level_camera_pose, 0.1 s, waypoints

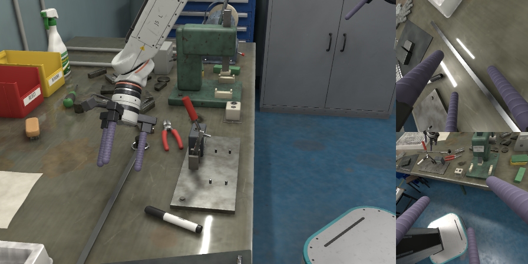R 469 232 1291, -72 61 -32, -63 -39 67, 116. L -191 485 726, -14 74 -65, -77 33 54, 92. Camera 1283, 0 49 87, 100 0 0
R617558573428561468437461567116 L452621432486574435423533554092

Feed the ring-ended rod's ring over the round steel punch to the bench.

L452610434479574436429534562115
